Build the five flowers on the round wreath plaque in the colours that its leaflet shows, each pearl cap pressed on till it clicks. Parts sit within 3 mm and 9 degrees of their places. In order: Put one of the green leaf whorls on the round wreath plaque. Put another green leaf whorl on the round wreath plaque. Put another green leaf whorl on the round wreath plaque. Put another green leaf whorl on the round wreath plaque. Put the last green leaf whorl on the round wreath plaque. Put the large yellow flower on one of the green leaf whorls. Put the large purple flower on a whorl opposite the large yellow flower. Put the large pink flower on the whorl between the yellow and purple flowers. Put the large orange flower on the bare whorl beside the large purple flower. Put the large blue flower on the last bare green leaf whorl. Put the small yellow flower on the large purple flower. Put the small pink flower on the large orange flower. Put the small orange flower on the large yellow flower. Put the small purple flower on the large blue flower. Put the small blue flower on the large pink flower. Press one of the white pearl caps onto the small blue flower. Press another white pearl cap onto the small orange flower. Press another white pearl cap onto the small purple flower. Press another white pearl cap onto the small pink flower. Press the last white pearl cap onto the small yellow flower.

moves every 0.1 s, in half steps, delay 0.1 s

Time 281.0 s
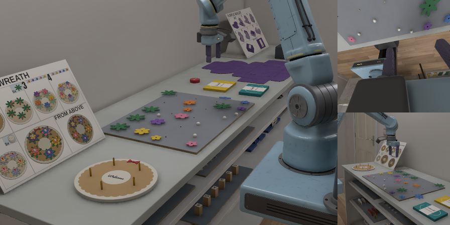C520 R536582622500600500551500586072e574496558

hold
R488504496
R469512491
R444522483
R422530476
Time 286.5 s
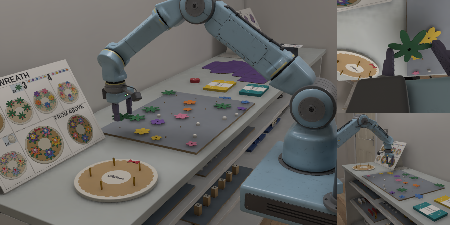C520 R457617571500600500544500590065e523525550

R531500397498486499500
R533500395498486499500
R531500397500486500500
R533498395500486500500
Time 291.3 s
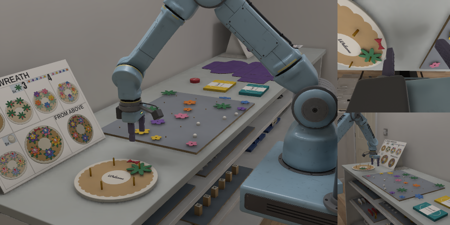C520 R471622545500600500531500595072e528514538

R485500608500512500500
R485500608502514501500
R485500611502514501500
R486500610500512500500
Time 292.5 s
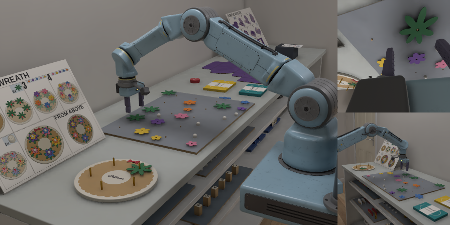C520 R462625615501600500552500585072e523542572

R499504507502502501500
R500500500
hold
hold
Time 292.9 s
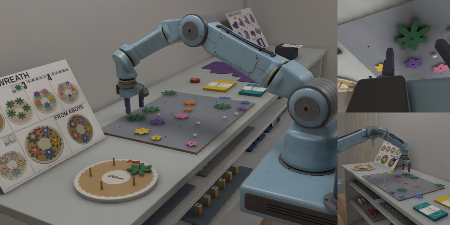C520 R462627617500600500554500584072e523545573

hold
R500516500
R500532500500502500500
R501534498
R500526500500502500500
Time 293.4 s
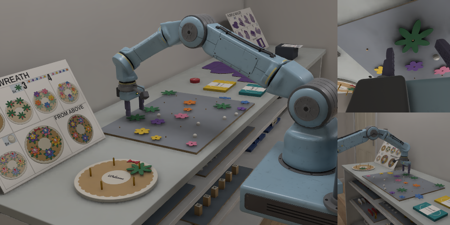C520 R462630617500600500554500584072e522547574

R500520500
R500516500
R500506500
R500502503
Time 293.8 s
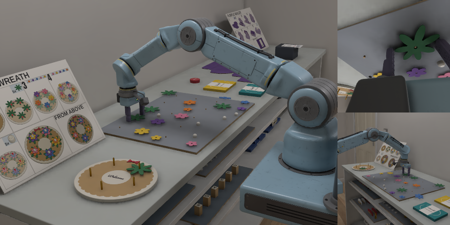C520 R462635617500600500555500584072e521549574

hold
R502500501
R500500500500500500460
R500500500500500500460
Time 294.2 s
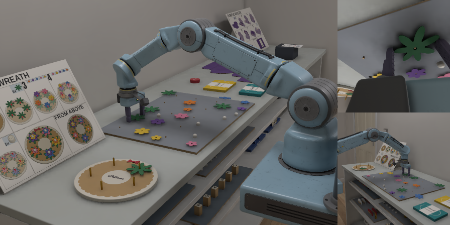C520 R462635618500600500555500584072e521549574

R500500500500500500460
R500500500500500500460
R500500500500500500490
R500500500500500500490
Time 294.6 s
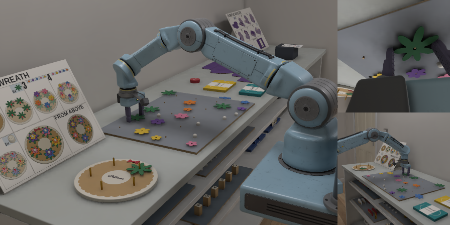C520 R462635618500600500555500584066e521549574

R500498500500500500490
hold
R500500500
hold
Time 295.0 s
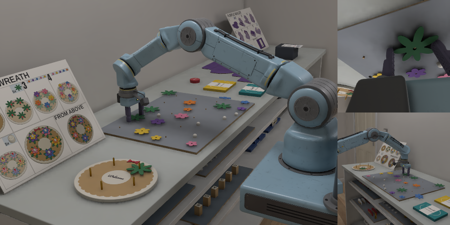C520 R462635618500600500555500584065e522549574

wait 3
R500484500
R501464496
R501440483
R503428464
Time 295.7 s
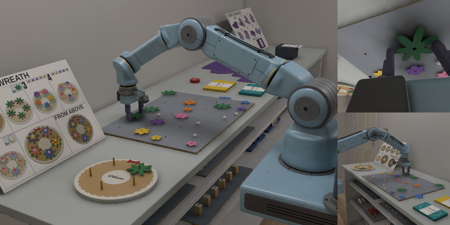C520 R462631617500600500555500584065e522547574

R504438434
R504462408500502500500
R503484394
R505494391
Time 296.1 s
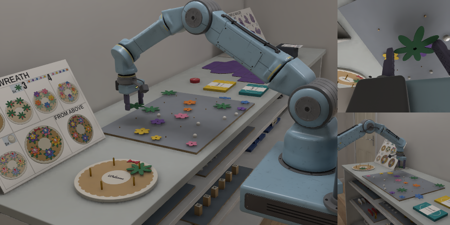C520 R462619604500600500555500583067e525533565

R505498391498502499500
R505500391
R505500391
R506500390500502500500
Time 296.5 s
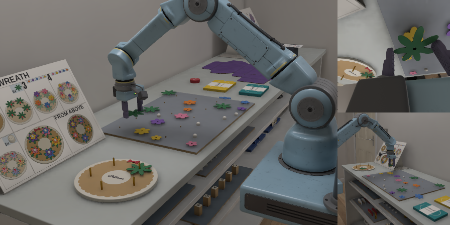C520 R463619581500600500557500582065e526523553

R506498390
R505500391500502500500
R506500394
R505500391500502500500
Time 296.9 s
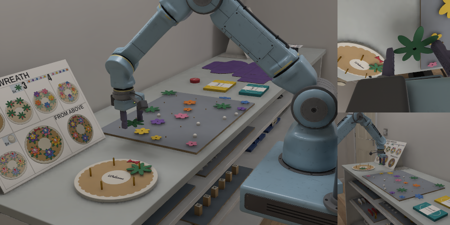C520 R465619557499600500558500582065e526517540

R505500391e500486449
R505500391498502499500
R506500394498502499500
R506500390500502500500
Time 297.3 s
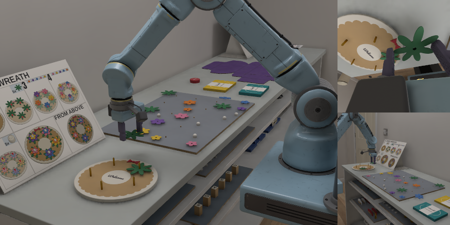C520 R465619534500600500559500581065e526513528

R506500390
R506500394
R506500394498502499500
R505498398
